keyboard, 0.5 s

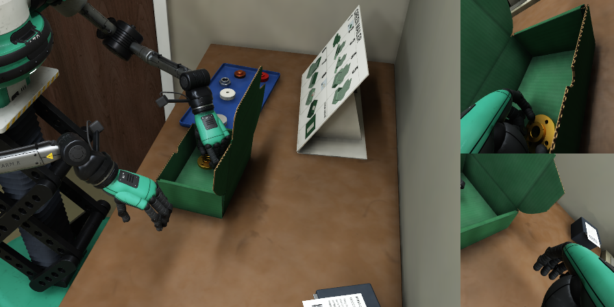R -183 757 714, -1 100 1, 100 1 2, 56, tips 15 12 125, 21 82 125, 4 82 125, -12 83 121, -27 85 110. L -61 867 1021, -1 100 0, -45 -1 89, 23, tips 16 -20 107, 17 -73 107, 6 -44 66, -10 -41 59, -21 -40 53. Base. Camera 1656, 0 64 77, 100 0 0

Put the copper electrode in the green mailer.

R> x1 L> r12 z2 index 0 1 0 middle 0 0 5 ring 0 0 2 little 0 0 4
